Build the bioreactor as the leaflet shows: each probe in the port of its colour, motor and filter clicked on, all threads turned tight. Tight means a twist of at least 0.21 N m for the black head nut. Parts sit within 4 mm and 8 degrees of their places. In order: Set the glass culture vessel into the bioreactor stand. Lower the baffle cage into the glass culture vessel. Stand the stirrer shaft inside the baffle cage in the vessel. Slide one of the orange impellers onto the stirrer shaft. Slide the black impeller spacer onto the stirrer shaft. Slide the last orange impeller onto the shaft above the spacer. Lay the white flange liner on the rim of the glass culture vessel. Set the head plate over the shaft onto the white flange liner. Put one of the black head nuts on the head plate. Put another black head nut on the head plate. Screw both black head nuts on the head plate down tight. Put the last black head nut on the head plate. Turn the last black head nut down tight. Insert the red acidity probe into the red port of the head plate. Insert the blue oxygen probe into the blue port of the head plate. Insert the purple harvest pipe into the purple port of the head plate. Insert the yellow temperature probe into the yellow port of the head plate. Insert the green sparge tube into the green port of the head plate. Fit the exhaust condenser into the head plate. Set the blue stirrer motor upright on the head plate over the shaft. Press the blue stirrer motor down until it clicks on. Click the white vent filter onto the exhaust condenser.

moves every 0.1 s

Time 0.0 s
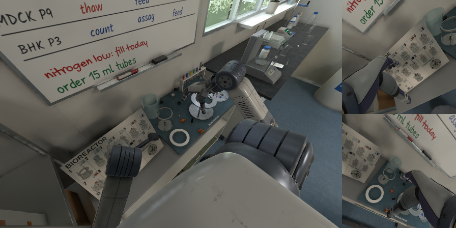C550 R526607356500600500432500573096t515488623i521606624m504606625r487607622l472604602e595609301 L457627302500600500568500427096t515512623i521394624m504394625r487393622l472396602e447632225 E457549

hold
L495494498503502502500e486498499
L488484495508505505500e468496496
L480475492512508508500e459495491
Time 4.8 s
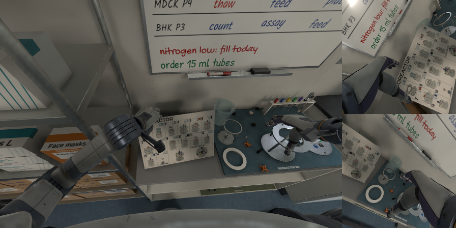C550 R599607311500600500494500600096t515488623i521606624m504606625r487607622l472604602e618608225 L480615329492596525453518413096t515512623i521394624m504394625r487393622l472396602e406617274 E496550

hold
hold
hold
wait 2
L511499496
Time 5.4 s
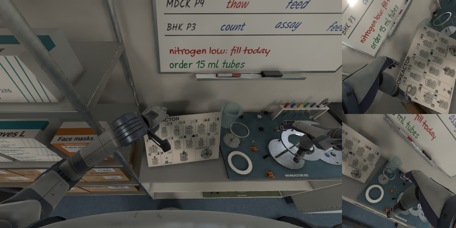C550 R604607305500600500500500600096t515488623i521606624m504606625r487607622l472604602e617608218 L487615330493596525448518417096t515512623i521394624m504394625r487393622l472396602e409617280 E500550

L522498491
L530497487
L529497487500500501500
L519498491
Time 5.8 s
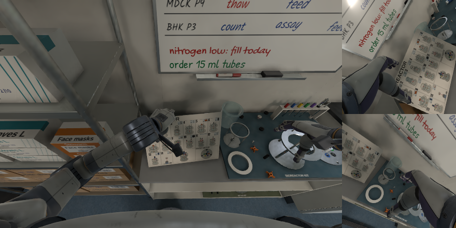C551 R604607305500600500500500600096t515488623i521606624m504606625r487607622l472604602e617608217 L496614325493597525448518417096t515512623i521394624m504394625r487393622l472396602e419619283 E500550

L508499496
hold
hold
L500499500
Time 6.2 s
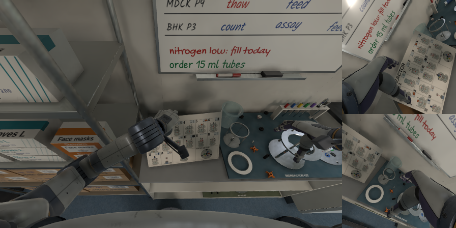C551 R604607305500600500500500600096t515488623i521606624m504606625r487607622l472604602e618608217 L498614324493596525448518417096t515512623i521394624m504394625r487393622l472396602e422619283 E500550

L503498498e496494507
L506496496501501499500e491485515
L507496494502502499500e485475524
L506497492501502499500e482468529
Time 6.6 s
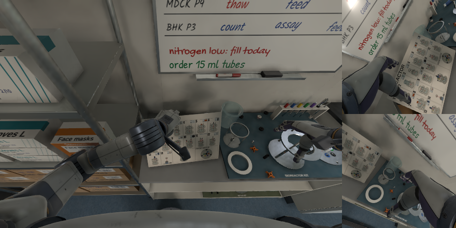C550 R604607305500600500500500600096t515488623i521606624m504606625r487607622l472604602e617608218 L500613323494596526447519418096t515512623i521394624m504394625r487393622l472396602e419615288 E500550

L502498494e481460532
L501504501499500500500
hold
hold
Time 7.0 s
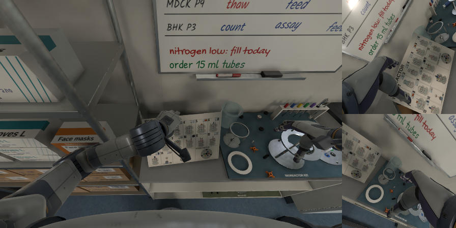C550 R604607305500600500500500600096t515488623i521606624m504606625r487607622l472604602e617608218 L500613323494596526447519417096t515512623i521394624m504394625r487393622l472396602e419615288 E500550

hold
hold
Le503504497
Le512515486
Le521525476
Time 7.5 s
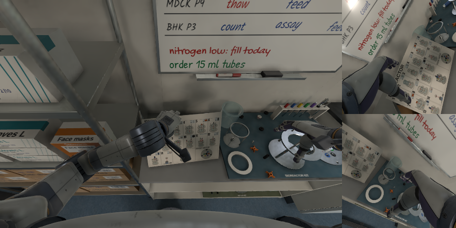C551 R604607305500600500500500600096t515488623i521606624m504606625r487607622l472604602e617608217 L500613323494596526447519417096t515512623i521394624m504394625r487393622l472396602e420616286 E500550

Le527529469
R500500499 Le529527468
Le531524468
Le530520470
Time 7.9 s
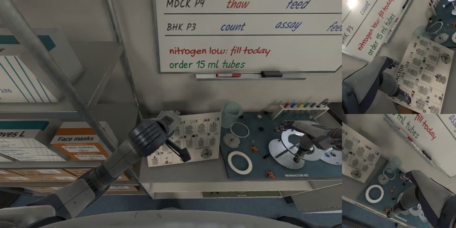C550 R604607305500600500500500600096t515488623i521606624m504606625r487607622l472604602e617608218 L500613323494596526447519417096t515512623i521394624m504394625r487393622l472396602e431627275 E500550

hold
hold
hold
hold
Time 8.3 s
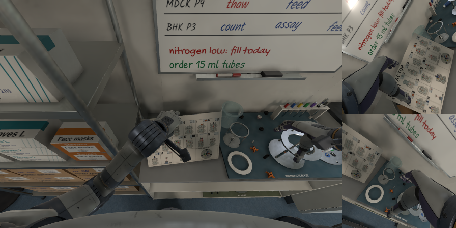C551 R604607305500600500500500600096t515488623i521606624m504606625r487607622l472604602e617608217 L500613323494596526447519417096t515512623i521394624m504394625r487393622l472396602e435630270 E500550

B500497500
B500492500
B500485500
B500478500
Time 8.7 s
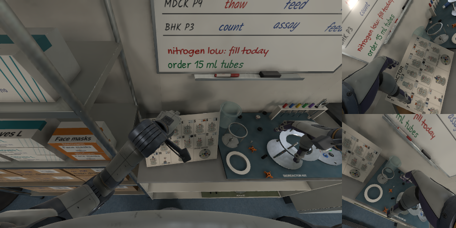C551 R604606305500600500500500600096t515488623i521606624m504606625r487607622l472604602e617608217 L500613323494596526447519417096t515512623i521394624m504394625r487393622l472396602e435630270 E500550

B501471500
B501465500
B500459500
B500453499
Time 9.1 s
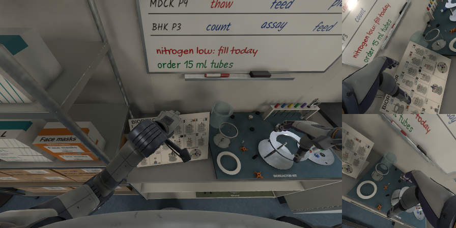C551 R604607305500600500500500600096t515488623i521606624m504606625r487607622l472604602e615608217 L500613323494596526447519417096t515512623i521394624m504394625r487393622l472396602e433630270 E500550

B501447499
B501442499
B501438500
B501435500
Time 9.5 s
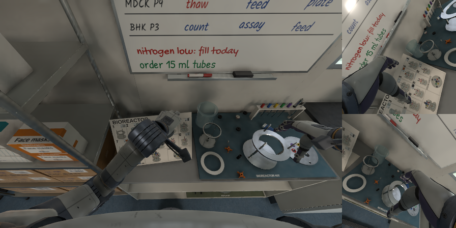C551 R604607305500600500500500600096t515488623i521606624m504606625r487607622l472604602e617608217 L500613323494596526447519417096t515512623i521394624m504394625r487393622l472396602e435630270 E500550

B501431499
B501429499
B501426499
B501424499
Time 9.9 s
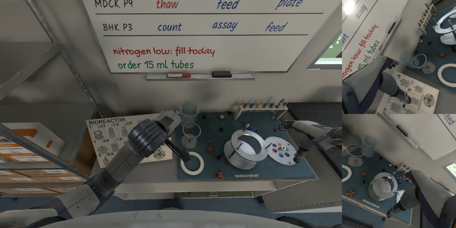C551 R604607305500600500500500600096t515488623i521606624m504606625r487607622l472604602e614608217 L500613323494596526447519417096t515512623i521394624m504394625r487393622l472396602e432630270 E500550

B501424499
B501424499
B501423499
B501424499
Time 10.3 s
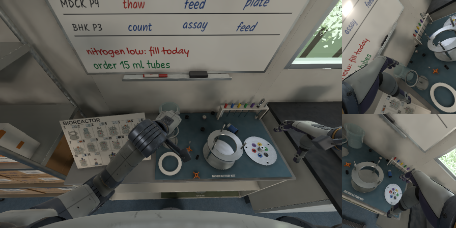C551 R604607305500600500500500600096t515488623i521606624m504606625r487607622l472604602e614608217 L500613323494596526447519417096t515512623i521394624m504394625r487393622l472396602e432630270 E500550

B502426500
B502428500
B501431499
B501434499
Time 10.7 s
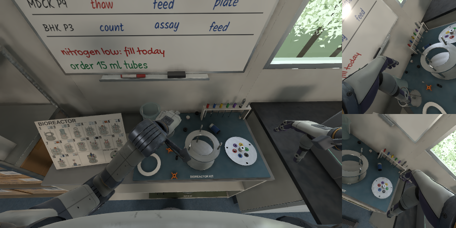C551 R604607305500600500500500600096t515488623i521606624m504606625r487607622l472604602e614608217 L500613323494596526447519417096t515512623i521394624m504394625r487393622l472396602e432630270 E500550

B501438499
B501443500
B501448500
B501454500
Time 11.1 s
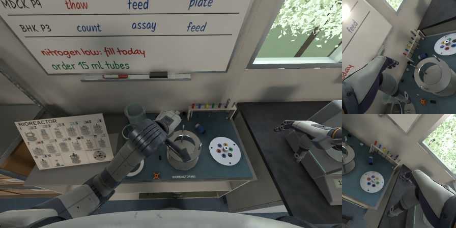C551 R603607305500600500500500600096t515488623i521606624m504606625r487607622l472604602e614608217 L500613323494596526447519417096t515512623i521394624m504394625r487393622l472396602e432630270 E500550

B501459499
B501465499
B501471499
B501478500
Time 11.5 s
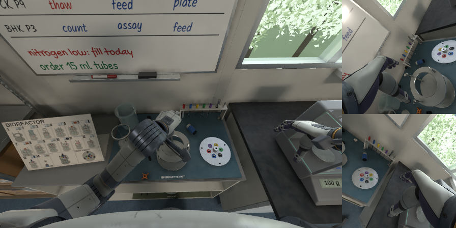C550 R603607305500600500500500600096t515488623i521606624m504606625r487607622l472604602e615608217 L500613323494596526447519417096t515512623i521394624m504394625r487393622l472396602e433630270 E500550

B500485500
B500492500
hold
hold
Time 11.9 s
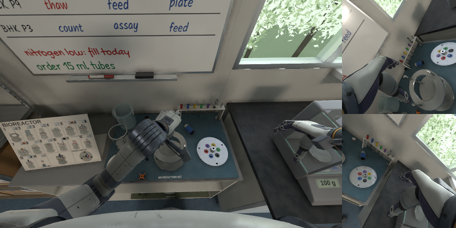C550 R604607305500600500500500600096t515488623i521606624m504606625r487607622l472604602e617608217 L500613323494596526447519417096t515512623i521394624m504394625r487393622l472396602e435630270 E500550

hold
hold
hold
R489495507500494500500 L487492503498502500500e482491513
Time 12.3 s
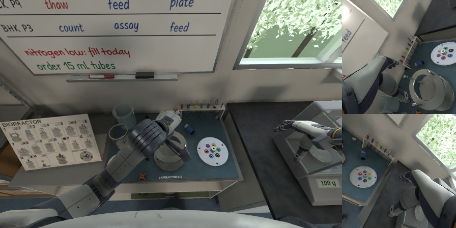C551 R603607305500600500500500600096t515488623i521606624m504606625r487607622l472604602e617608217 L500613323494596526447519417096t515512623i521394624m504394625r487393622l472396602e435630270 E500550

R476489514500488500500 L471484507496505500500e470485520
R464484521500483500500 L456476511494507499500e466482522
R460483524500481500500 L451474512492508499500
R459482525500479500500 L450473512492508499500e465479518
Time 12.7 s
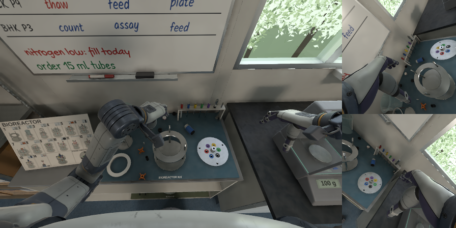C551 R591601313500600500478500597096t515488623i521606624m504606625r487607622l472604602e625602228 L484604326497598519440513421096t515512623i521394624m504394625r487393622l472396602e425624277 E500550

R460482524500479500500 L451472511493509500500e450468519
R460482524500479501500 L451472511493509500500e436458516
R459482523500480501500 L451472511492509499500e432451510
R461483522501482501500e511463541 L453475510492508499500e438451502
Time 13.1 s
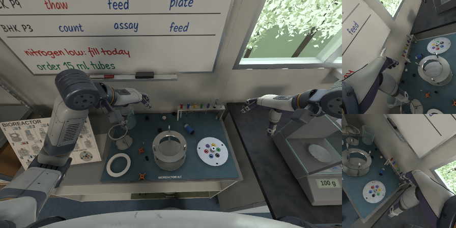C551 R575594322501600499452501588096t515488623i521606624m504606625r487607622l472604602e633587244 L465594330499600509431506428096t515512623i521394624m504394625r487393622l472396602e402610283 E500550

R465485521501483501500e502478542 L457477509493507499500e448456496
R466485521500483501500e489498550 L461478508494506499500e463466494
R464483522500481501500e476512559 L464478508494506499500e469468494
R463483523500481500500 L473484507495505500500e476474494
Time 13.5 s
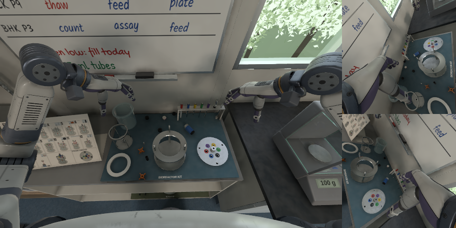C550 R561588330500600500433500574096t515488623i521606624m504606625r487607622l472604602e630583263 L450585333500600501425501434096t515512623i521394624m504394625r487393622l472396602e386595282 E500550

R464485522501482500500 L484492504
R473489515501487500500 L495499501
R486494507
hold
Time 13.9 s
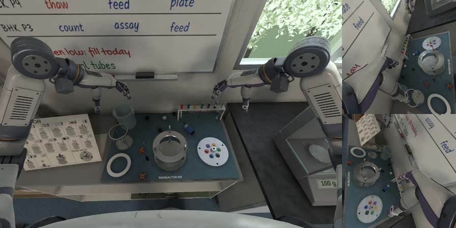C551 R553584335501600500422500563096t515488623i521606624m504606625r487607622l472604602e622585278 L448585334500600500424500435096t515512623i521394624m504394625r487393622l472396602e383591280 E500550

R502500499500500501500
hold
hold
R499500501
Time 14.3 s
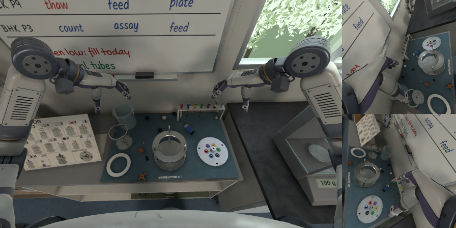C551 R553584335500600500422500563096t515488623i521606624m504606625r487607622l472604602e622585278 L448584334500600500424500435096t515512623i521394624m504394625r487393622l472396602e382591281 E500550

hold
R500502500 L500501499
R500507499e500507501 L500506500e500507499
R500514500e500515501 L500514500e500515500
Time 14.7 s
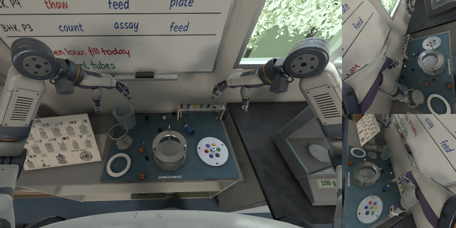C550 R553585335500600500423500563096t515488623i521606624m504606625r487607622l472604602e622585278 L448585334500600500424500435096t515512623i521394624m504394625r487393622l472396602e382590281 E500550

R500522500e500522501 L500522500e500523499
R500527501e500525498 L500528501e499525497
R500528500e501525497 L500528501e499525496
R500526500e501523499 L500526500e499524497
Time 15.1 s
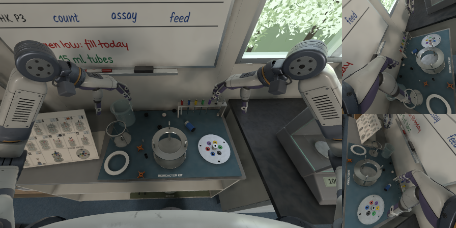C551 R553586335500600500423500563096t515488623i521606624m504606625r487607622l472604602e622585277 L448586334500600500424500435096t515512623i521394624m504394625r487393622l472396602e382591280 E500550

R500523499e500522500 L500522499e500523499
R500521500e500521501 L500520500e500522500
R500520500e500521501 L500521500e500522500
R500522500e500522501 L500522500e499523499
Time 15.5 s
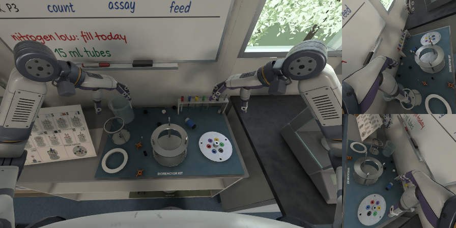C551 R553586335500600500423500563096t515488623i521606624m504606625r487607622l472604602e622586278 L448586334500600500424500435096t515512623i521394624m504394625r487393622l472396602e382592280 E500550

R500523500e500523501 L500523500e499523499
R500523500e500523501 L500523500e500523500
R500523500e500523501 L500523500e500524500
R500520500e499522502 L500520500e501523502
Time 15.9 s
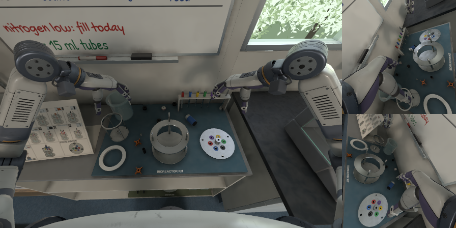C551 R553586335500600500423500563096t515488623i521606624m504606625r487607622l472604602e622585278 L448586334500600500424500435096t515512623i521394624m504394625r487393622l472396602e382590280 E500550

R500514500e499518504 L500514500e501518504
hold
hold
hold
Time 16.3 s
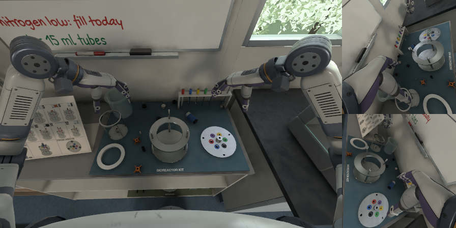C551 R553584335500600500422500563096t515488623i521606624m504606625r487607622l472604602e622585279 L448584333500600500424500435096t515512623i521394624m504394625r487393622l472396602e382591281 E500550

hold
hold
hold
hold
Li501500500r500513502l500503502
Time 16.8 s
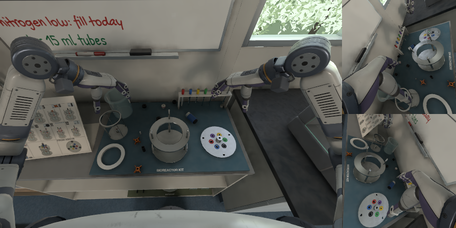C551 R553584335500600500423500563096t515488623i521606624m504606625r487607622l472604602e622585279 L448584334500600500424500435096t515512623i521394624m504394625r487393622l472396602e382591281 E500550

Li502500500m501500500r500540494l502524507
Li502500500m502500500r502561468l506556494
Lm502500500r503551450l507561465
Lr502524453l504538454
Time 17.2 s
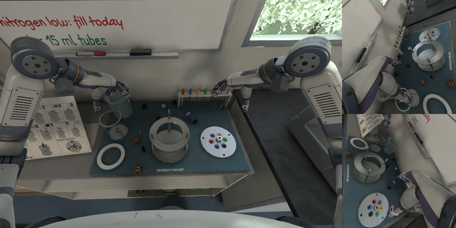C551 R553584335500600500423500563096t515488623i521606624m504606625r487607622l472604602e622585279 L448584334500600500424500435096t515512623i523394624m506394625r490459583l478460585e382591281 E500550

Lr501505474l501510464
Ll500499488
Rt500502501i500498501m500498500r500498500l500498501 Lt500498501i501503501m500502500r500500497l501499495
R498500502t500512501i500488501m500488500r500488500l500491505 L499496503501497499500t500488501i501515501m500512500
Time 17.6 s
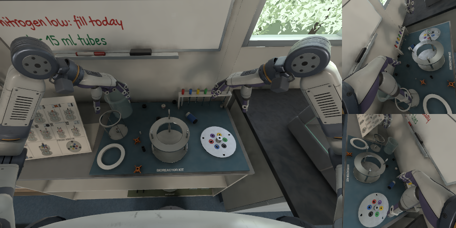C551 R553584335500600500423500563096t515488623i521605624m504606625r487606622l472604603e622585279 L448584334500600500424500435096t515512623i523395624m506394625r490460567l478461562e382591281 E500550

R496501505t500511501m500488500l500492504 L497491507503493499500m500512500
R494503508500500499500t500513500i500488500m500488500r500489500l500493503 L494494513505488499500t500487501i500511500m500512500
R494506508t500511500i500489500m500488500r500488500l501489503 L493505517507485499500t500488500i500510500m500512500
R496506506t500513500i500488500m500488500r500488500l500487502 L492514519507482499500t500487500i500512500m500512500
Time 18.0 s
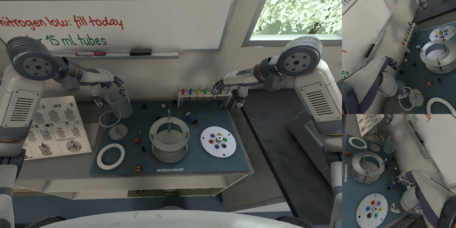C551 R551586338501600500423500563067t515506624i521587626m504588625r488588622l473587610e620586281 L446584339501600507436506423066t515494625i524414626m506412625r490460566l479461560e382591280 E500550

R498504503t500513500i500489500m500488500r500488500l500489500 L492516519508481499500t500489500i500511500m500512500
Rt500508500i500498500m500499500r500495500l499498499 L492516519508481499500t500489500m500511500
Rt500499500i500499500m500499500r500499500 L492517518508482499500t500497500i500505500m500505500
Rt500503500i500497500m500498500r500497500l500499500 L492517519508482499500t500498500i500504500m500505500
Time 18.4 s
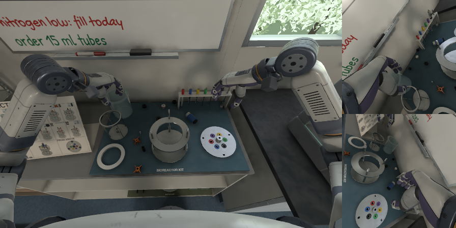C551 R551586338501600500423500563052t515515624i521581626m504583625r488581622l472583609e619586281 L443589346500599516454514412045t515483625i524423626m506423625r490460566l479461560e381595275 E500550

Rt501522496i500486498m500491499 L492517519508481499500t500501500i500501500m500501500
Rt500503500i500497500m500495500 L493517520508481499500t501487498i499506499m500507498r500500499l500500498
Ri500501500 L493517520508481499500t500499500i500501500m500501500r500500501l500500499
Rr500499500 L493517519508481499500t500499500r500500501
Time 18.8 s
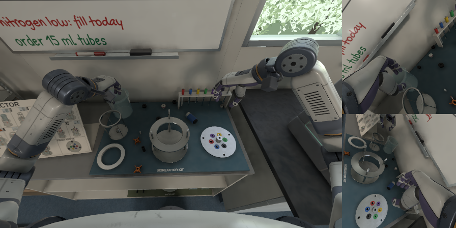C551 R551586338501600500423500563042t515519624i521576625m504576625r488578622l473579609e620586281 L440596355495596526480525405036t516479624i524427625m506427625r490460566l479461559e384600273 E500550

L492516519508481499500r500500501l500500501
L492517520508481499500i500499500
L492517521508481499500
L493517520508481499500
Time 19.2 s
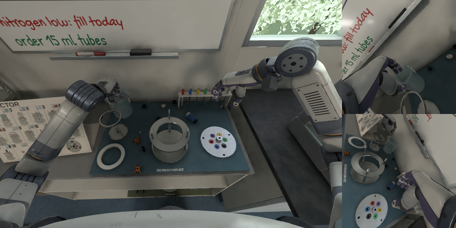C551 R551586338501600500423500563045t515517624i521577625m504577625r488577622l473579609e620586281 L436603363489593534505535406040t515481624i524426626m506426625r490460566l478461560e390607273 E500550

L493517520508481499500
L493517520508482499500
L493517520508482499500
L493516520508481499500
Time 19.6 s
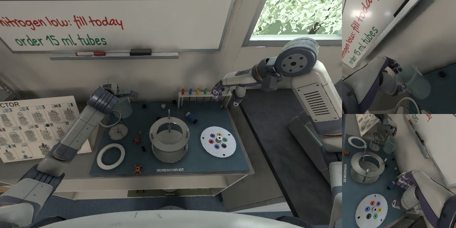C551 R551586338501600500423500563045t515517624i521577625m504577625r488577622l473579609e620586281 L433609371482590540528544415040t515481624i524426625m506426625r490460566l478461560e398613274 E500550

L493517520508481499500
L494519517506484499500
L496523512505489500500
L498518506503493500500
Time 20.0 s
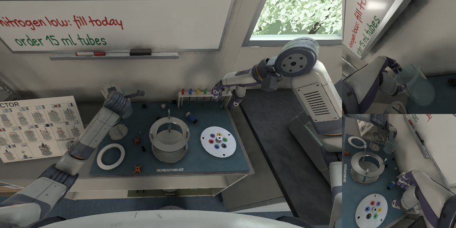C551 R551586338501600500423500563045t515517624i521577625m504577625r488577622l473579609e619586281 L431615376476587543543549424040t515481624i524426625m506426625r490460566l478461560e406618275 E500550

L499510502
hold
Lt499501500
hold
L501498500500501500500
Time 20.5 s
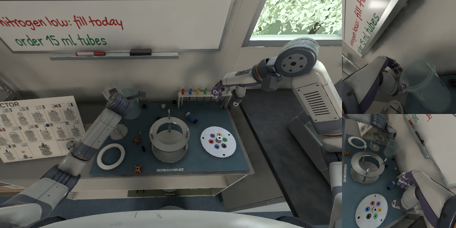C551 R551586338501600500423500563045t515517624i521577625m504577625r488577622l473579609e620586281 L431618377474587543545550426039t516480624i524426625m506426625r490460566l478461560e408619275 E500550

L505490498500504500500
L510484496500509500500
L517488493500514500500
L521500492500517500500e485496491
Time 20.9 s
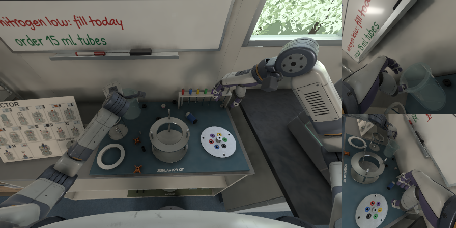C551 R551586338501600500423500563045t515517624i521577625m504577625r488577622l473579609e620586281 L436614375480587546535550421040t515481624i524426625m506426625r490460566l478461560e406618275 E500550

L519512492499515500500
L514516495500511500500
L507512498500506500500
hold
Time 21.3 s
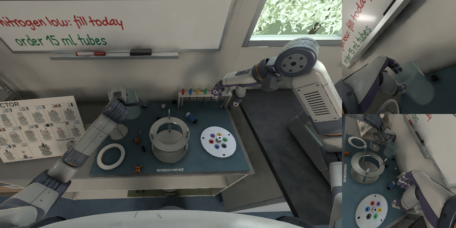C551 R551586338501600500423500563045t515517624i521577625m504577625r488577622l473579609e620586281 L441618374486587548524550417040t515481624i524426625m506426625r490460566l478461560e402618271 E500550

L500500500
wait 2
L500506500
L500514500
L500521500
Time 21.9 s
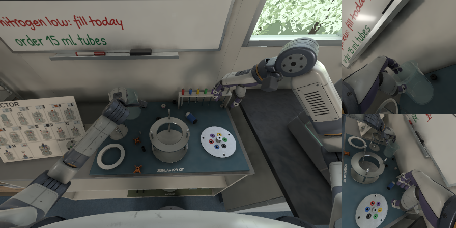C551 R551586338501600500423500563045t515517624i521577625m504577625r488577622l473579609e620586281 L441620373486587548524550417040t515481624i524426625m506426625r490460566l478461560e402618270 E500550

L500522500
L500516500
L500508500
hold
